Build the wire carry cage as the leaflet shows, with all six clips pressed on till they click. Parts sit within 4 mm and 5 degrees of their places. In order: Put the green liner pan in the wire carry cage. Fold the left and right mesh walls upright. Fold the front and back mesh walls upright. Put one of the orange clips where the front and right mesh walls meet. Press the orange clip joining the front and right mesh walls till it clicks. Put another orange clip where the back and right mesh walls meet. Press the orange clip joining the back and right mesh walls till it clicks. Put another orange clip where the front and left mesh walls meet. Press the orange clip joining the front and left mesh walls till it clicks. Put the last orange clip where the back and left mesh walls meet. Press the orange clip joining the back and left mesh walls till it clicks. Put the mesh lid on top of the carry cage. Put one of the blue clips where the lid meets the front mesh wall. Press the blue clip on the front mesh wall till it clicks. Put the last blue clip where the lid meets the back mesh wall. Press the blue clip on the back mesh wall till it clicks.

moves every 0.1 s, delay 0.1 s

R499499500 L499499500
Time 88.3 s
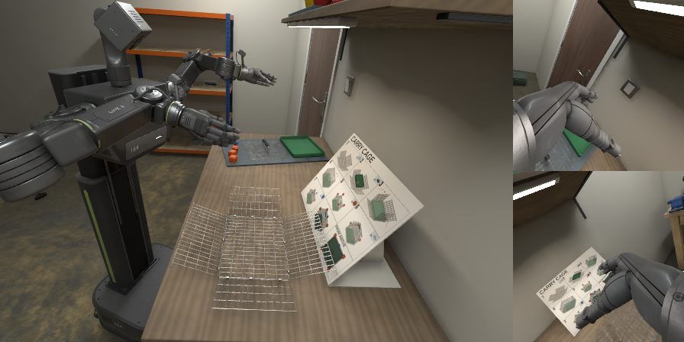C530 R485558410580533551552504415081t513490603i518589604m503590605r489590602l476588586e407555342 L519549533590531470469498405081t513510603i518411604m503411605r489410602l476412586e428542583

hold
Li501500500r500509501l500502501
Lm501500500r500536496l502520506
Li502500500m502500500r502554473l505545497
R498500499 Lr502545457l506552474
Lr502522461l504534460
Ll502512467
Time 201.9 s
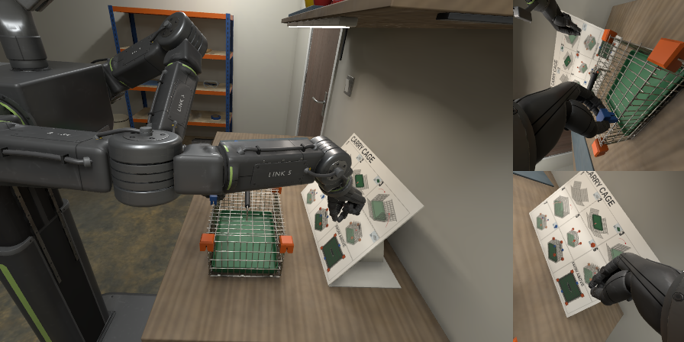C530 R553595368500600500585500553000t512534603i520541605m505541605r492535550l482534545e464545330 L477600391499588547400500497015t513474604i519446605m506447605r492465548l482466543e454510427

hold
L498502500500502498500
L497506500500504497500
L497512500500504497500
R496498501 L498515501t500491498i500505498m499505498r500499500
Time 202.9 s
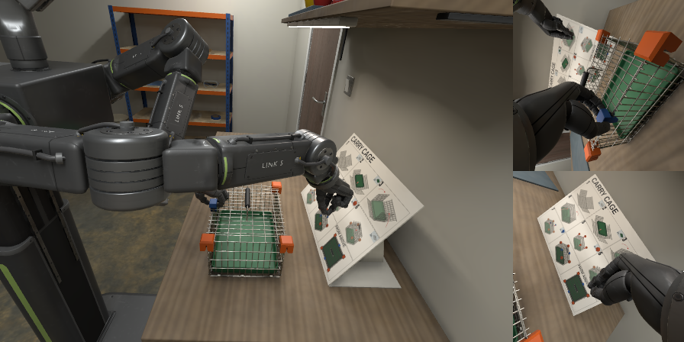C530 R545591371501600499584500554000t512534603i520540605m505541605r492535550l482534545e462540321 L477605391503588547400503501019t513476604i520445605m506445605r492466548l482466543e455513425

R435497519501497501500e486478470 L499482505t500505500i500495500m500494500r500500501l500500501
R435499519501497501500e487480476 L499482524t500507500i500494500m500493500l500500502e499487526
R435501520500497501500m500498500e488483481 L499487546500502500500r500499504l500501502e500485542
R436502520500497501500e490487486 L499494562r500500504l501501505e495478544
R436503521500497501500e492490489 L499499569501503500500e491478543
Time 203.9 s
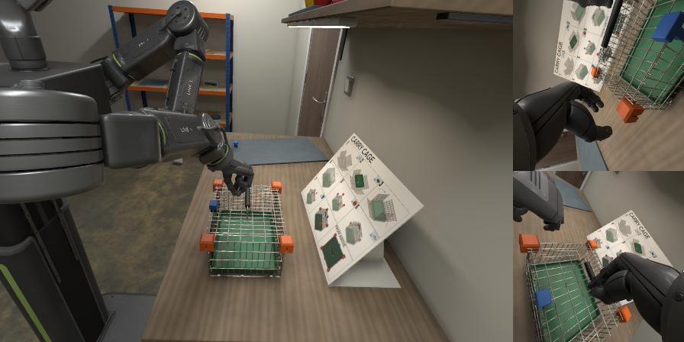C530 R490593387501600500580499560000t512534603i520540605m505541605r492535550l482534545e453526304 L478601431506588547400503507034t512484604i520437605m506437605r492466554l482467549e451503455

R459513512 L498508568500503500500e471547609
R474511508 L498509569501503500500e455558608
R487507504 L498509570501502500500e437561599
R494504501 L497509569501502500500e425560582
L498509568501502500500e417557566
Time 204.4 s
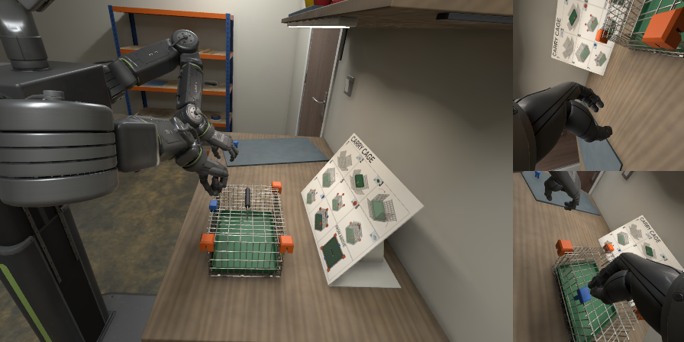C530 R477598392500600500579500562000t512534603i520540605m505541605r492535550l482534545e454529305 L478605461507588547401502512034t513484604i520437605m506437605r492466555l482467550e437521499

L498509567501503500500e414556549
L498509568501503500500e415554534
L498510568501503500500
Rm500499499 L498510569501503500500e434537510
L498510568501503500500e449522503
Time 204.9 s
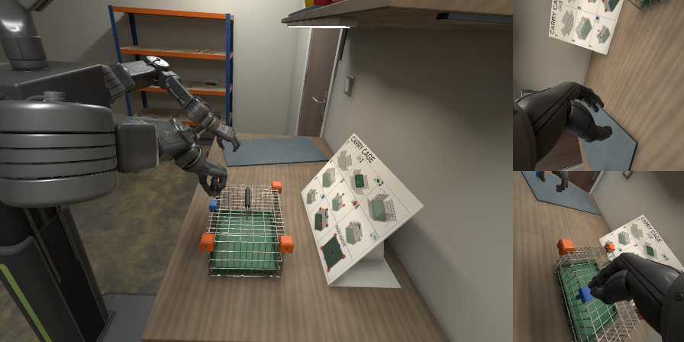C530 R477598392500600500579500562000t512534603i520540605m505541605r492535550l482534545e454529306 L478609490509588547401501517034t513484604i520437605m506437605r492466555l482467550e401545521

Re500499501 L498510568501503500500e461509500
L498510567501503500500
L498510567501503499500
L499511567501503499500
L499512567501503500500
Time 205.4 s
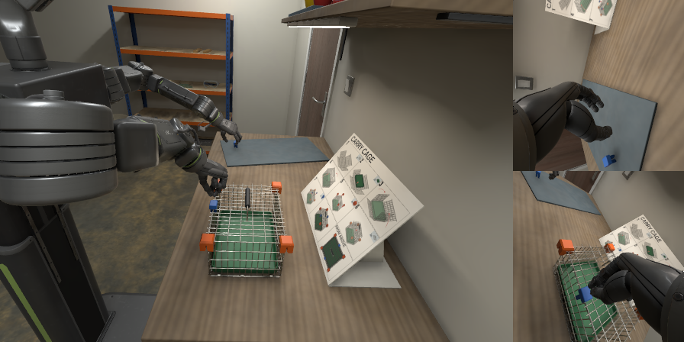C530 R477598392500600500579500562000t512534603i520540605m505541605r492535550l482534545e454529306 L479614520511588546402500521034t513484604i520437605m506437605r492466555l482467550e383551522

L499513566501503500500
L499514563501503500500
L500513554
L500512542
L500509526501501500500
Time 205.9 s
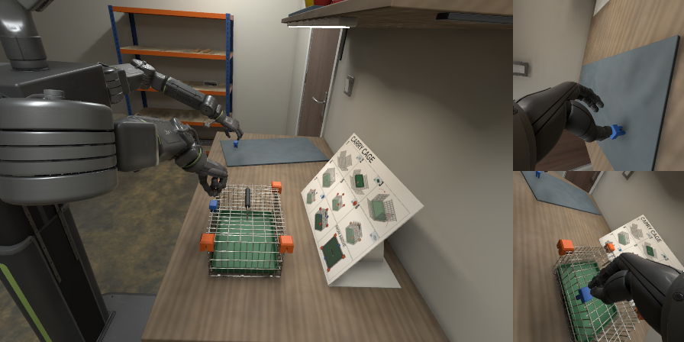C530 R477598392500600500579500562000t512534603i520540605m505541605r492535550l482534545e454529306 L479621548512588546403500525034t513484604i520437605m506437605r492466555l482467550e385549522

L499506514
hold
hold
hold
hold
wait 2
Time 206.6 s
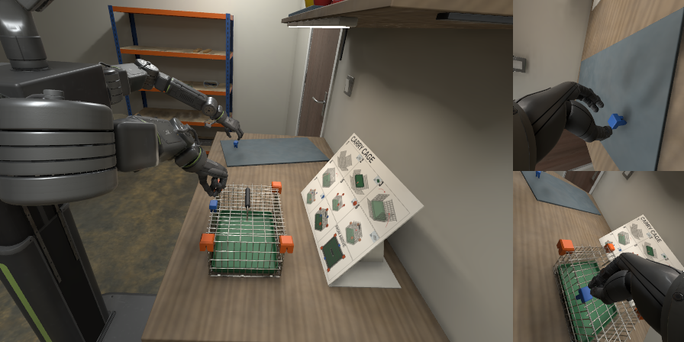C530 R477598392500600500579500562000t512534603i520540605m505541605r492535550l482534545e454529306 L479623554512588547404500526034t513484604i520437605m506437605r492466555l482467550e389549522

R500500498 L499499497
R501500498
L499498497
hold
hold
hold
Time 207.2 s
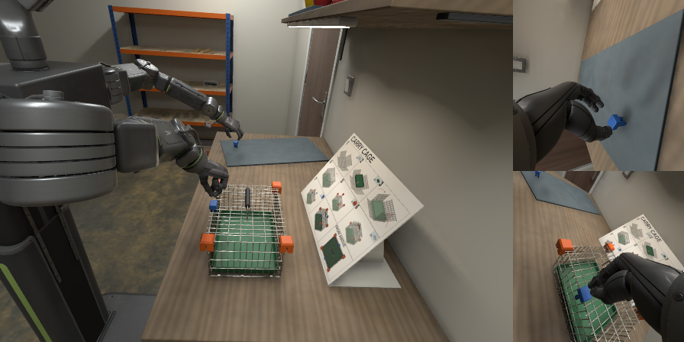C530 R477598392500600500579500562000t512534603i520540605m505541605r492535550l482534545e454529305 L479623553512588547404500526034t513484604i520437605m506437605r492466555l482467550e389549522

R499509499 L501508503
R500517498 L502516508
R501520498 L503521510
R501517499 L504519510t500497500i500502500m500503500
R500512499 L502513507t500495500i500504500m500505500
R499510498t500505498i499499499m500498499l501500501 L500507504i500504500m500505500
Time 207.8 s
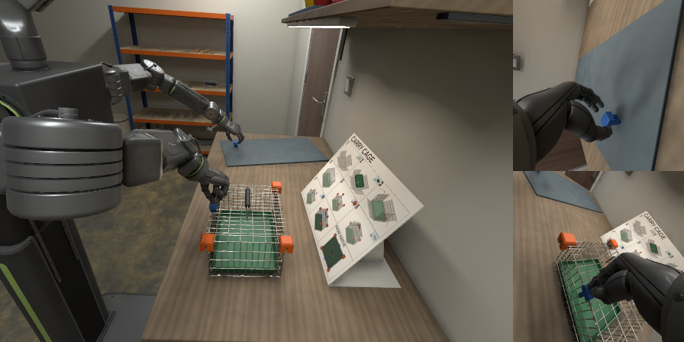C530 R478604392500600500579500562000t512534603i520540605m505541605r492535550l482534545e455533306 L480630556512588547404500526033t513483604i520438605m506438605r492466555l482467550e395549522

R500511498t501510496i498496498m499496498l501500500 L500503502t500496500i500504500m500505500
R500512498t501512496i498495498m499495498r500501498l500501499 Lt500496500i500504500m500505500
Rt502512496 L501500499t500496500i500504500m500505500
R500511497l500500498 Lt500496500i500504500m500506500
Rr500501498l500501498 Lt500496500i500504500m500506500
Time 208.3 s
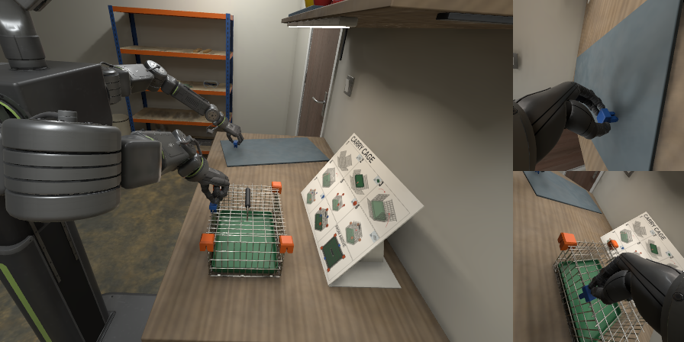C530 R478604392501600501578499562000t512535603i520539605m504540604r492536549l482534545e456534306 L481632558513587547404500526020t513477604i520444605m506445606r492466555l482467550e397550522

Lt500501500i500505500m500500499
Lt500499500i500501500m500502499
Lt500493498i500501499m499504498r500500499
Lt501486497i499502499m499507498r500500497l500500498
L501500499t502483495i499505498m499508497
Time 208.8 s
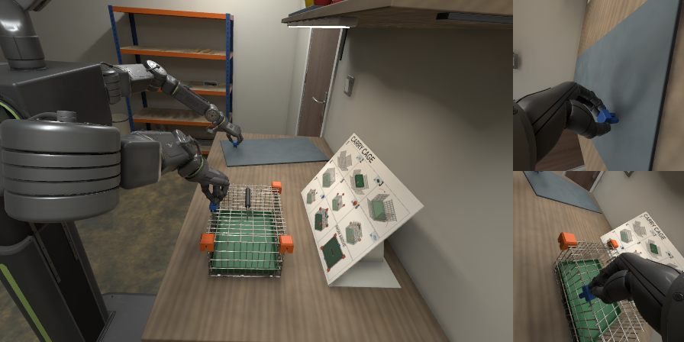C530 R478604392501600501578499562000t512536603i520539605m504540604r492536547l482535543e456534306 L480632558513587547404500526018t513477605i520447605m506448605r492466555l482467550e397550522

L502500499t501485495
Lt501486496i499507498r500500498l501500498
Lm500509497r500500498
Lr500500498l501500498
hold
